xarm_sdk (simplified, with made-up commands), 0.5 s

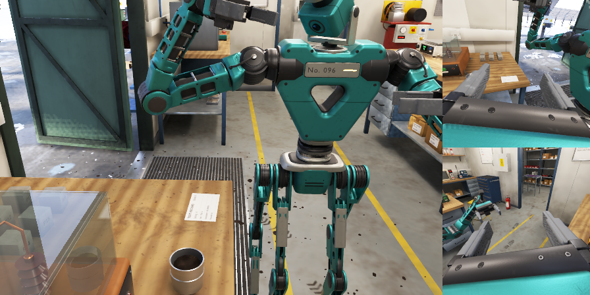R 323 -241 463, 75 65 -12, 66 -74 16, 94. L 440 47 311, -30 -95 -7, -95 30 -12, 94. Camera 1135 -299 509, -92 -1 -40, -2 100 1
right.set_servo_cartesian([323.5, -240.9, 463.1, 128.0, -78.5, 93.2])
right.set_gripper_position(850)
left.set_servo_cartesian([440.0, 46.8, 311.4, -121.1, -82.2, -166.4])
left.set_gripper_position(850)

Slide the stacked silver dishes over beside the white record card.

right.set_servo_cartesian([363.9, -182.6, 453.7, 81.9, -83.8, 159.7])
left.set_servo_cartesian([440.1, 46.8, 311.6, -121.1, -82.2, -166.4])
